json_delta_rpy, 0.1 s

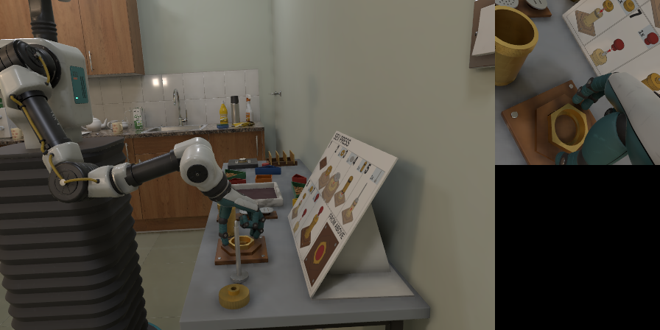R 546 -285 42, -2 -1 -100, 86 51 -2, 66, tips 15 6 124, 23 88 126, 6 87 125, -10 40 64, -22 40 57. Base. Camera 574 -1049 383, 0 98 -21, 100 -1 -5

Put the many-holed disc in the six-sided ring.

{"arm": {"position": {"x": 0.5, "y": 2.5, "z": 12.3}, "rotation": {"roll": 0.0, "pitch": 0.0, "yaw": 1.0}, "grip": 0.70}}
